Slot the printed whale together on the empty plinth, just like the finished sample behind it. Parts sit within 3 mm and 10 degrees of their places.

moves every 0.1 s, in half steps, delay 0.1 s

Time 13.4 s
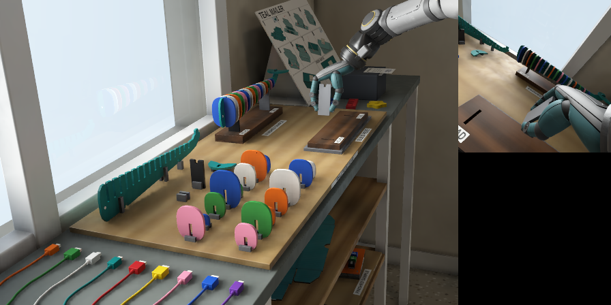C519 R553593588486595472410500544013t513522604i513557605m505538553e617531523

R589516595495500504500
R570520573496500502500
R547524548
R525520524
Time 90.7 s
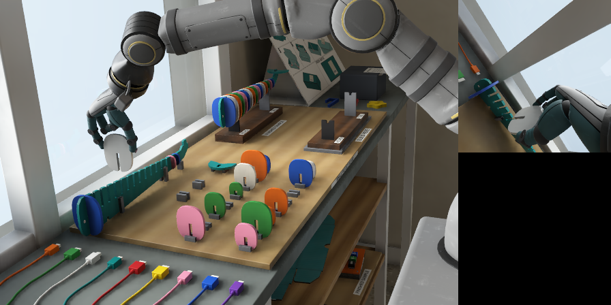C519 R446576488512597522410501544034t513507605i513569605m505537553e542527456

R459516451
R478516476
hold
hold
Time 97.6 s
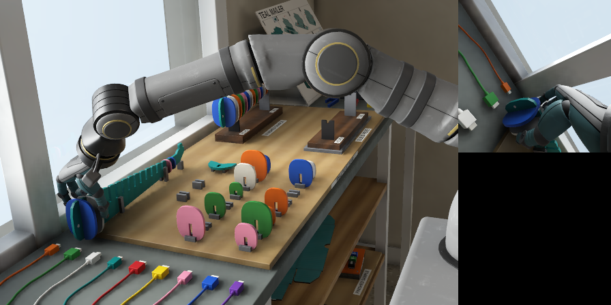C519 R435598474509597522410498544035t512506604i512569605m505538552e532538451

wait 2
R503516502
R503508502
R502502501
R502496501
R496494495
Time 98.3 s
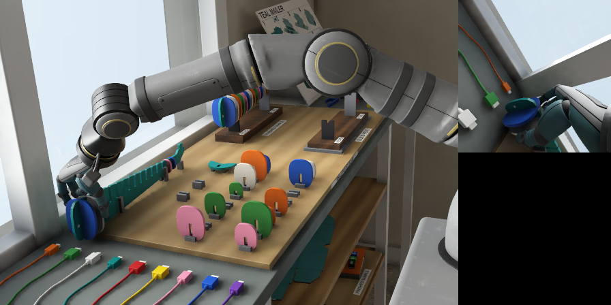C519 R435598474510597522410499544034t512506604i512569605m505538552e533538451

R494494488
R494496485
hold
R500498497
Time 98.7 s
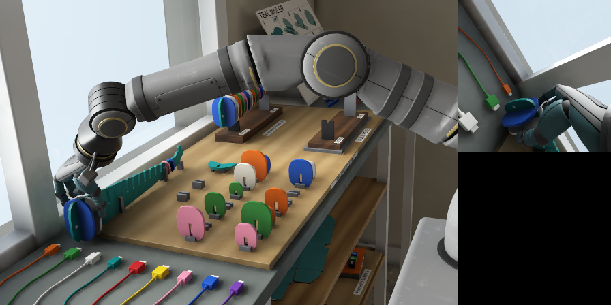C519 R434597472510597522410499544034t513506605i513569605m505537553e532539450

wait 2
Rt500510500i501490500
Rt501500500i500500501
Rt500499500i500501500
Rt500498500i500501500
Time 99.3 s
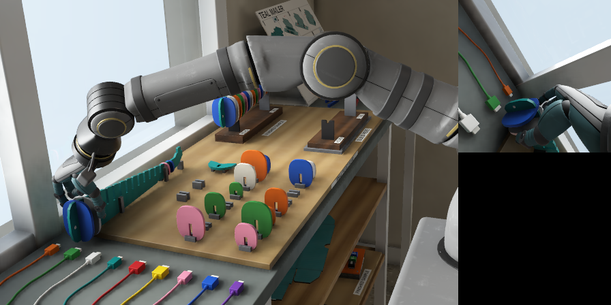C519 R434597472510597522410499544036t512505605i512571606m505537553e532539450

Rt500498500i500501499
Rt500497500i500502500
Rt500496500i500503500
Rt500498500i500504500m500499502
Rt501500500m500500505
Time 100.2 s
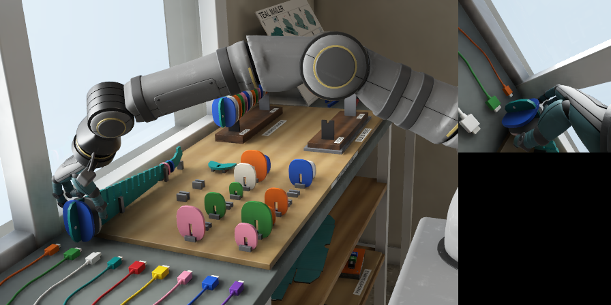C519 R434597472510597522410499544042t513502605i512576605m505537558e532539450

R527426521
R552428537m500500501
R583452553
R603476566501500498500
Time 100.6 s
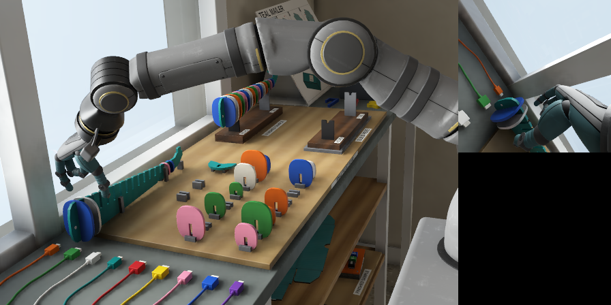C519 R438587474510597522410499544041t513502605i512576605m505537562e536533451

R616492572
R619498575
R619500575
R619502575
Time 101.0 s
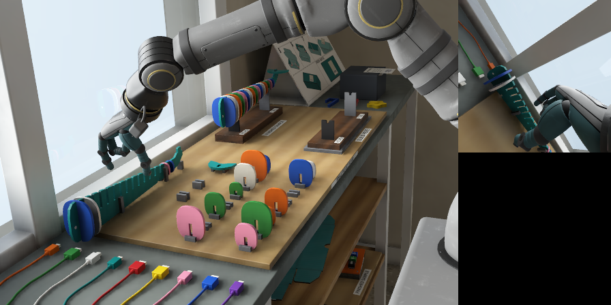C519 R454584485510597523410499544041t513502605i512576605m505537562e550519454

R619502575
R618504576
R618504576
R616504575
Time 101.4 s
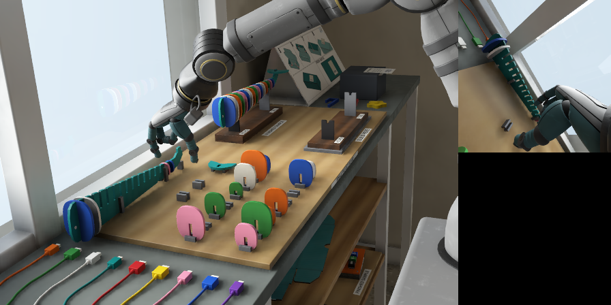C519 R474584498510597523410499544041t513502605i512576605m505537562e563512454

R616502575501500498500
R615502574
R611502572
R594508561
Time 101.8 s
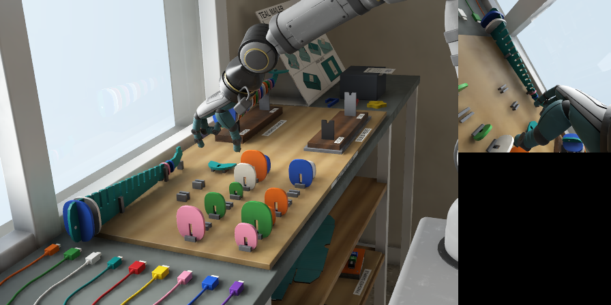C519 R492585510510597523410499544041t513502605i512576605m505537562e574508453

R569518545
R541522529
R520516513500500497500
R508508506
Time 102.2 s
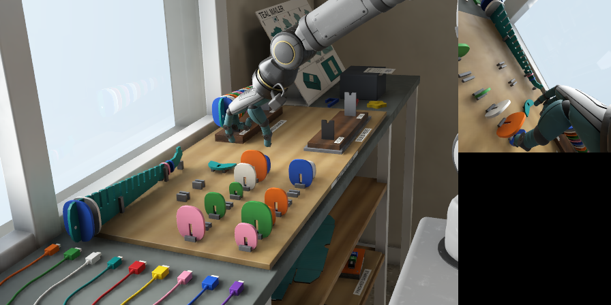C519 R505587518510597523410499544041t513502605i512576605m505537562e578507453

hold
hold
hold
hold
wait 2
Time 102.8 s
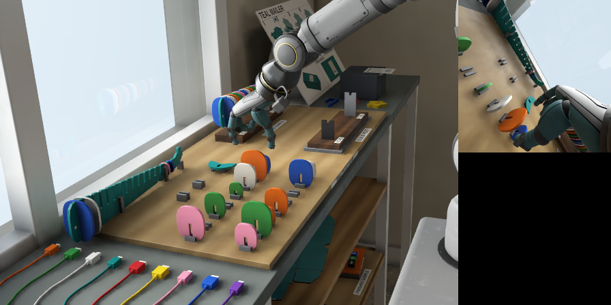C519 R506588519511597523410500544041t513502605i512576605m505537562e578507453

hold
R499502502
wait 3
R498518499
R498536499
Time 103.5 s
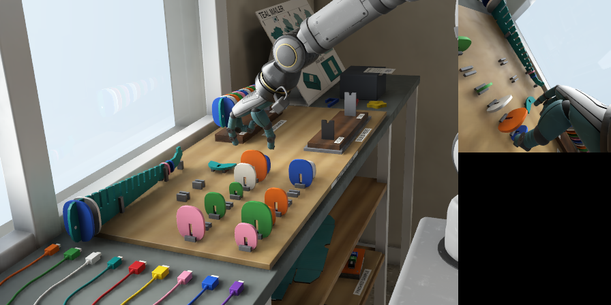C519 R506588519511597523410500544041t513502605i512576605m505537562e578507453

R498550499
R498550499
R498536499
R498520499
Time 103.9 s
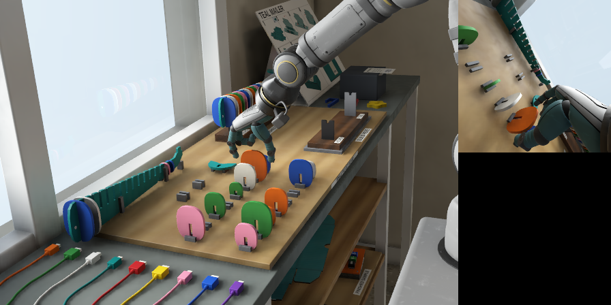C519 R506596518512597523410500544041t513502605i512576605m505537562e576508455

hold
Rt500502500i501496500
Rt500504500i501494500
Rt500504500i500494500
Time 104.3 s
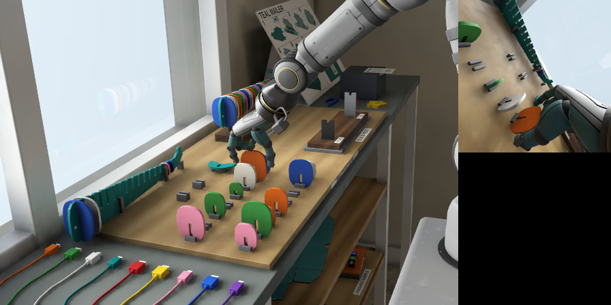C519 R506597518511597523410500544039t513503605i513574605m505537562e575508456

Rt500504500i500494500
Rt500503500i500494500
Rt499500500i500499500
Rt500506500i500494500
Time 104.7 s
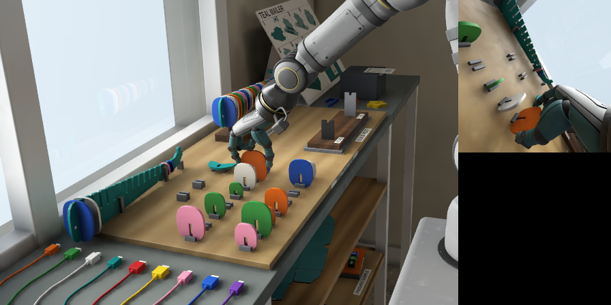C519 R506597518511597523410500544034t513506605i513569605m505537562e575508456

Rt501513499i501487499m500500498
Rt502519498i502482497m500500497
Rt501518498
Rt501519498i501481497m500500497
Ri501481497
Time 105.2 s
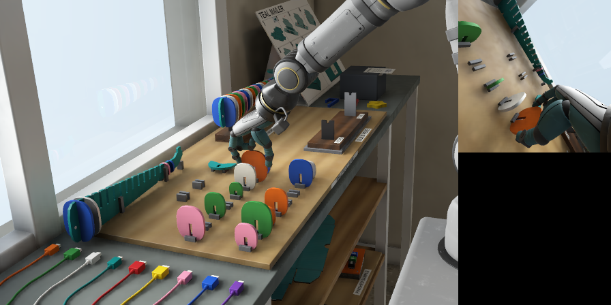C519 R506597518511597523410500544032t513507604i513568605m505537559e575508456

Rm500500497
hold
hold
R499478502m500500498
R494454498
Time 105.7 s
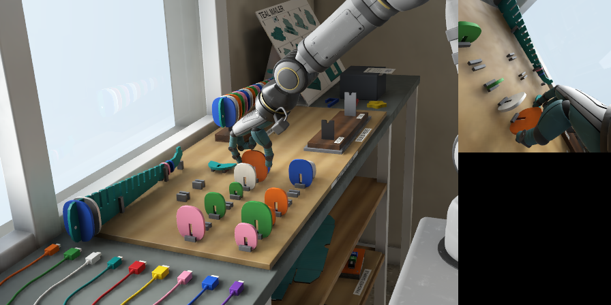C519 R506597518511597523410500544032t513507605i512568605m505537556e575508456

R474424488
R452410474m500501498
R423418456
R401438442499500502500
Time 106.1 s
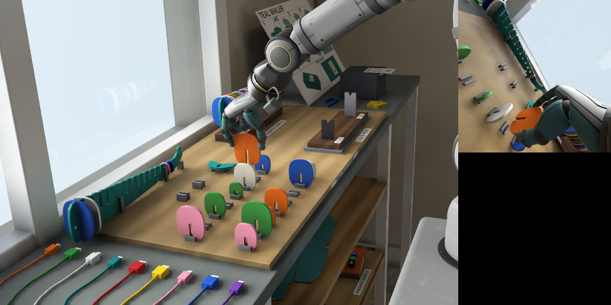C519 R501586516511597523410500544033t513507605i512567605m505537553e577507453

R383460432
R376476429
R373484426499500502500e434524521
R373488426
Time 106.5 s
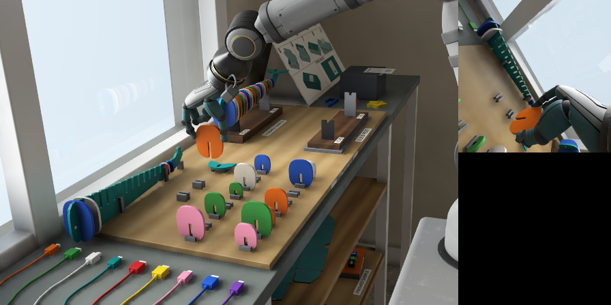C519 R483579505511597522410500544033t513507605i512567605m505538553e571509454

R373488426498500503500
R373488426
R373490426496500502500
R374492425
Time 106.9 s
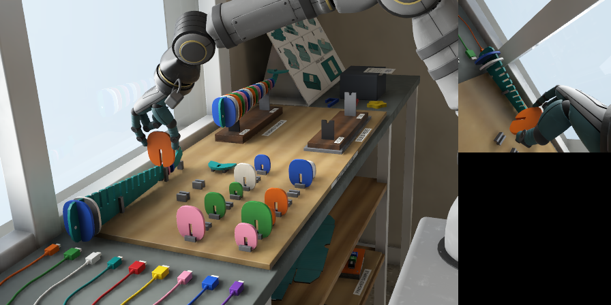C519 R462577492510597521410500544033t513507605i512567605m505538553e559514456

R377496427
R383500432
R409510448
R439520464
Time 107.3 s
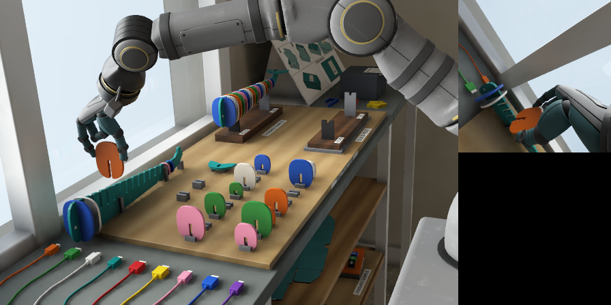C519 R442577481511597520410501544033t513507605i512567605m505538553e542526455

R468520483
hold
R496504499499500502500
hold
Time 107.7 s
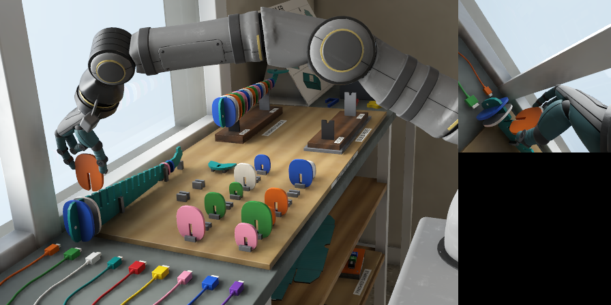C519 R437580477510597520410501544033t513507605i512567605m505538553e535535453

R500498500499500502500
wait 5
R503498502
hold
hold
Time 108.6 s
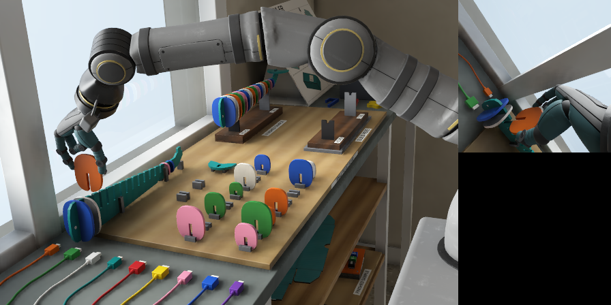C519 R437580477510598520410500544033t513507605i512567605m505538553e535535453

hold
hold
R500504503499498502500
R502508501497496500500
R502512501
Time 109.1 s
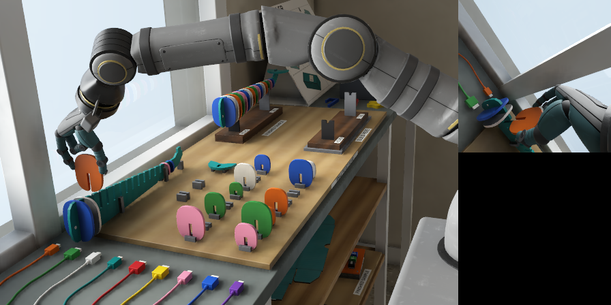C519 R437580477509598519410500543033t513507605i512567605m505538553e535534453

R502514501
R500518503
R500518503
R500512503
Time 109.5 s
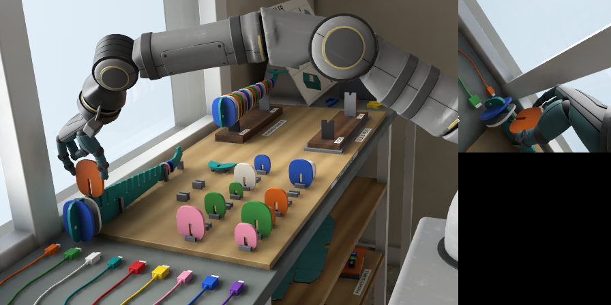C519 R437583477509598519409500542033t513507605i512567605m505538553e536534453

R499510502
R499510502
hold
hold
hold
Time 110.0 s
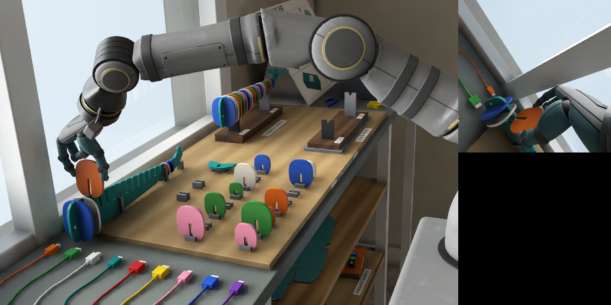C519 R437583477509598519409500542033t512507604i512567605m505538553e535534454

hold
R500518500
R498528499
R500540497
R498546499
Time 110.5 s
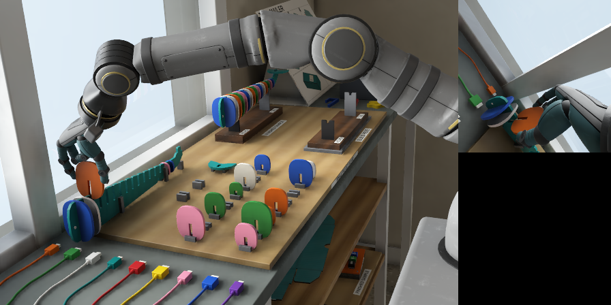C519 R436584477508598519409500542033t512507605i512567605m505538552e535535453

R501552498
R500550500
R500542500
hold
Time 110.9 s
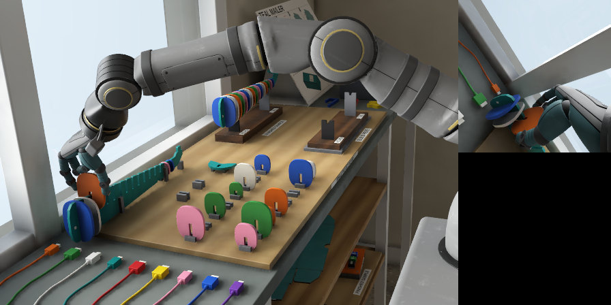C519 R436590477508598519409500542033t512507604i512567605m505538552e535535453

R500522500
hold
hold
hold
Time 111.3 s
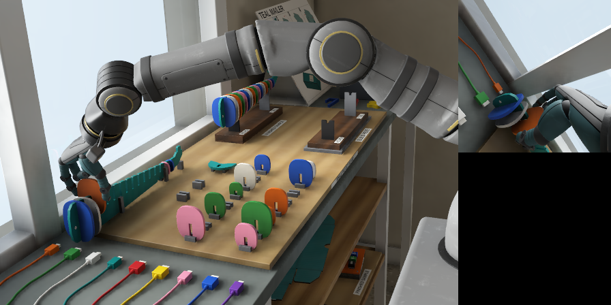C519 R436592476509598519409500542033t512507604i512567605m505538552e535536453

hold
R502524501t501515499i502487499
R502536501500500500500t500505500i501496500
R502546501t500499500i500501500
R500554500t500499500
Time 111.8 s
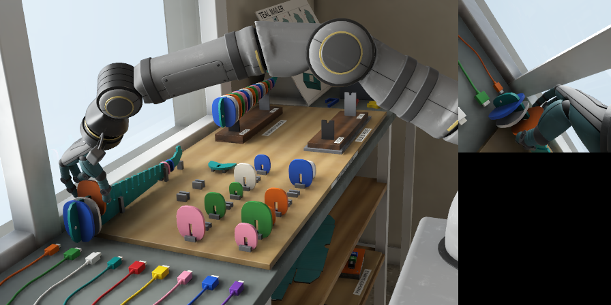C519 R436593477508598519409499542034t512506604i513567605m505538552e535536453

R502552501t500499500i499502500
R503546500t500499500i500502500
R503536500t500497500i500504500m500500501
R503528500t500496500
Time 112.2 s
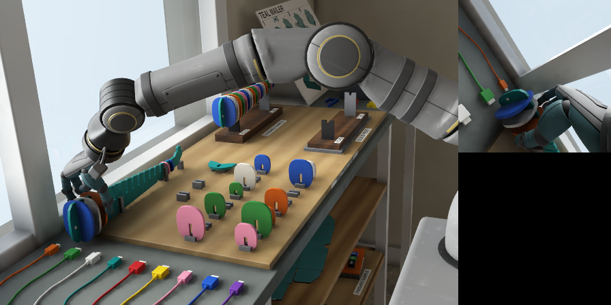C519 R436598477508598519409499542038t512503604i512569605m505538551e534537453

Rt500498500
Rt500501500
Rm500499502
R503524500t500502500
hold
Rm500499503
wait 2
R503504500
R504482501
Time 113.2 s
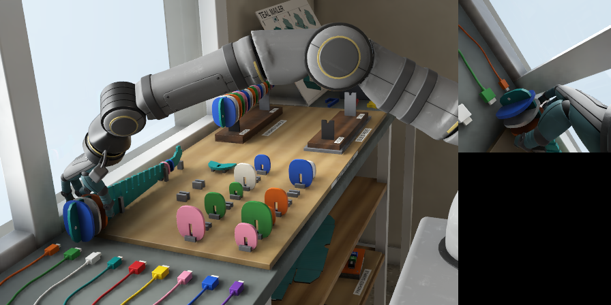C519 R436599476507598519409498542040t512502604i512572605m505538551e534537453

R506446502
R512414507t501503500i501497500m500499511
R542412517t501508500i501495500m500499509
R577436528501500498500t500512500i500495500
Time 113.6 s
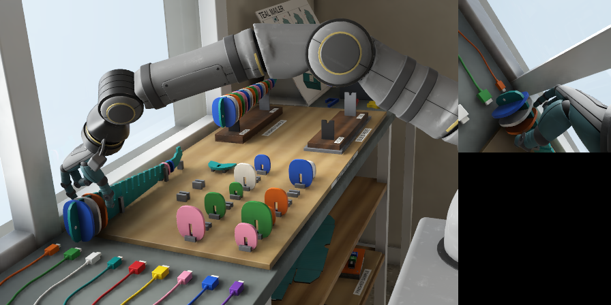C519 R437592477508598519409500542039t512503604i512572605m505537556e535535453

R605466540t500511500i500495500
R619486545504502498500t500503500i500495500
R625504547t500502500i500495500
R625514547502502497500t500499500i500499500
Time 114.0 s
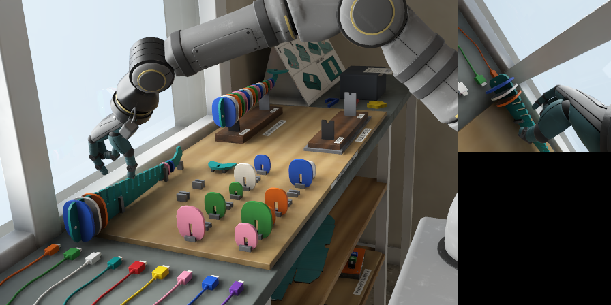C519 R451584482509598520409499542024t513514604i513565605m505537563e548521454

R625522547t500505499i500495499m500500499
R623526546502502497500t500501500i500499500m500500499
R623528546t500504500i500496500
R622530547502502497500t501510499i501490499m500500498
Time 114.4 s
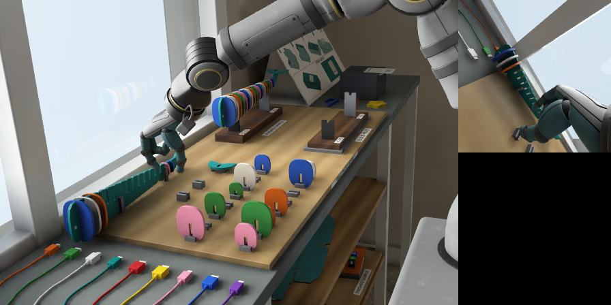C519 R471587490509597521410499543020t513516604i513561605m505537562e562512453

R619530545t500501500i500501500m500500501
R609530542502500497500t500498500
R583532530
R554534521
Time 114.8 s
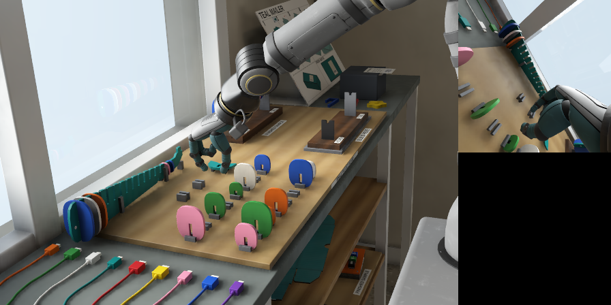C519 R490592497510597523410499543016t513519604i513560605m505536562e573508450

R527526511
R511516506
hold
hold
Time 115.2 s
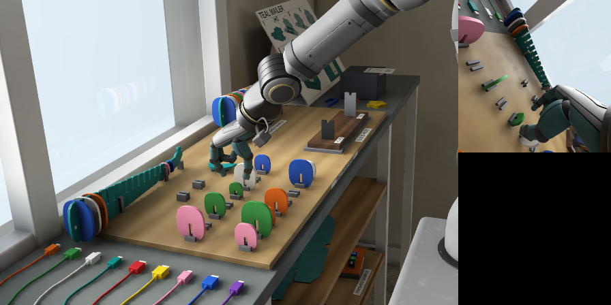C519 R497596500511597523410500543019t513517604i513562605m505537563e575507450

hold
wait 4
R500502500
hold
hold
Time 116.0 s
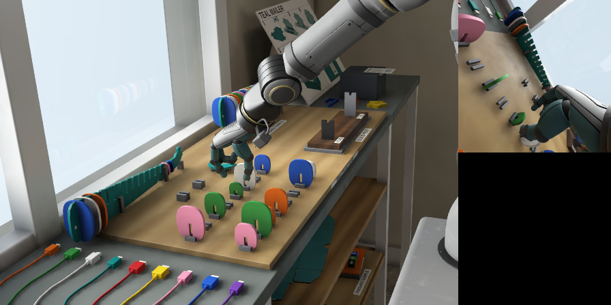C519 R497596500511597523410500543020t513517604i513562605m505537563e574507450

R499500502
hold
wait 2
R500512500500502500500
R500524500
